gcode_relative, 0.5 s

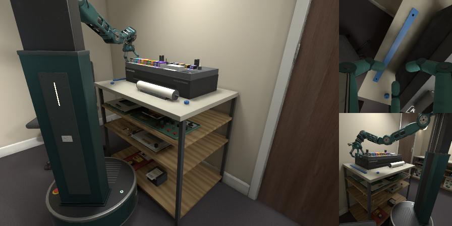R 663 -146 912, 2 -8 -100, -71 -70 4, 48, tips 0 -32 137, 28 16 136, -28 16 137. Base. Camera -897 -460 1107, 92 -1 -38, -1 -100 2

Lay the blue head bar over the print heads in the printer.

G91 G1 X0.1 Y-0.1 Z-45.8 A0.0 B0.0 C0.0 S47.8
